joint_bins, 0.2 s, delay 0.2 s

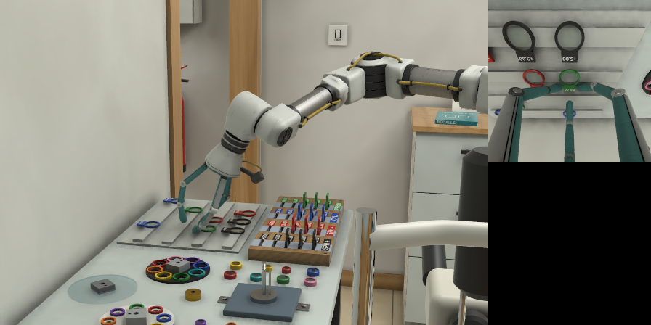R joints 99 29 -106 94 67 -65 10, 764 -75 26, 44 3 -90, 39 89 22, 34, tips 0 -23 199, 20 12 200, -20 12 199. Torso joints 291. Base. Camera 244 1353 542, 26 -93 -24, -96 -27 0

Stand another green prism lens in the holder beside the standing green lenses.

128 128 128 128 128 128 128 39 128 131 128 125 126 128 131 127 128 128 128 128 128
